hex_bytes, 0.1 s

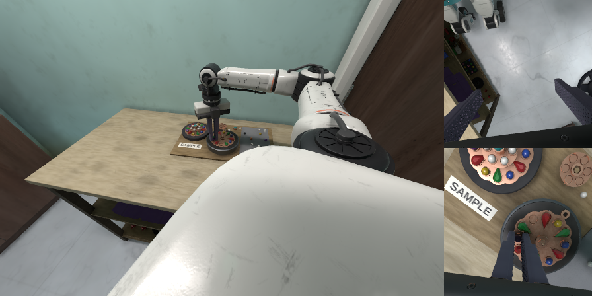R -37 414 515, 0 100 0, 93 0 36, 12. L -453 28 -183, 0 100 0, -49 0 -87, 128. Base. Head -61 43. Camera 483, 0 68 73, 100 0 0

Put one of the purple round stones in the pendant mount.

8027FD80A800800800EE4800800800800800800000800800800800800
